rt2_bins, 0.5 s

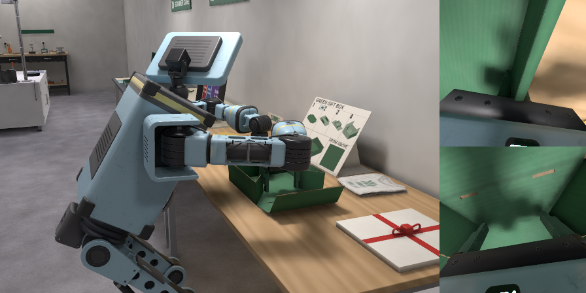R 498 -77 827, 1 0 -100, -100 1 -1, 110. L 495 121 816, 0 1 -100, -1 100 1, 9. Base. Camera -182 -1409 1404, 30 91 -27, 95 -32 -1

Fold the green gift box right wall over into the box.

0 128 96 128 128 128 128 0 128 128 128 128 128 128 253 128 128 128
